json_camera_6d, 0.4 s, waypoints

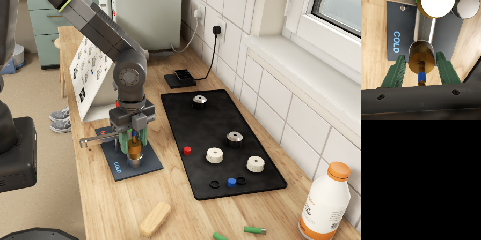R -126 67 944, -4 83 56, 80 -31 51, 47. Base. Camera 670, 4 -83 -56
{"arm": {"position": [-0.126, 0.067, 0.944], "rotation": [-0.599, -0.471, 0.648, 0.800, -0.312, 0.512], "gripper": 0.047}, "base": [0.000, 0.000, 0.000]}

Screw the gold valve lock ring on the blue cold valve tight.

{"arm": {"position": [-0.126, 0.067, 0.944], "rotation": [-0.603, -0.471, 0.644, 0.797, -0.312, 0.517], "gripper": 0.007}, "base": [0.000, 0.000, 0.000]}
